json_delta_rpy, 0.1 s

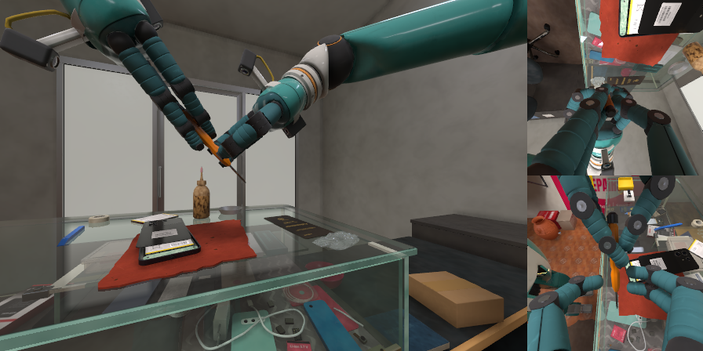R 418 -64 136, 3 75 -67, 100 -1 2, 28, tips 0 -23 130, 12 22 131, -12 22 131. L 429 -37 174, 21 -62 -76, 98 14 15, 0, tips 0 3 142, 12 -14 157, -12 -6 154. Base. Head -22 0. Camera 191 -34 114, 92 -38 0, -38 -92 0

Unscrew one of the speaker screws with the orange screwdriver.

{}
